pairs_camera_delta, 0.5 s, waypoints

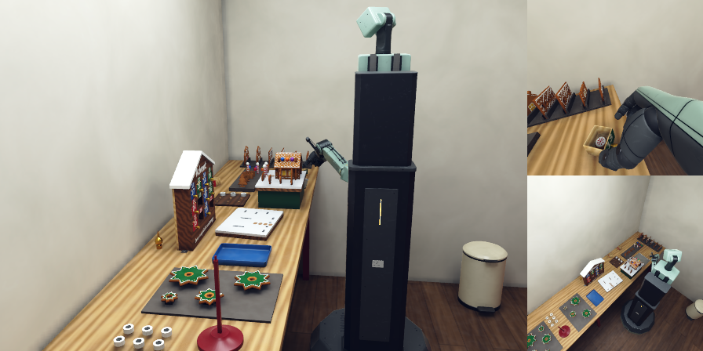R 262 -66 2685, -54 57 62, 61 -24 75, 47, tips 19 11 149, 20 101 150, 8 53 90, -13 48 80. Base. Camera 1611, -2 -96 -28

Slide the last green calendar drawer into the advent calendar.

position x=-19 y=+26 z=+25 rotation rx=-0.5 ry=+0.0 rz=-0.1 grip=+1 thumb thumb_x=+0 thumb_y=+0 thumb_z=+0 index index_x=+0 index_y=+0 index_z=+0 middle middle_x=+0 middle_y=+0 middle_z=+0 ring ring_x=+0 ring_y=+0 ring_z=+0 | base forward=+0 left=+0 turn_left=+0.0
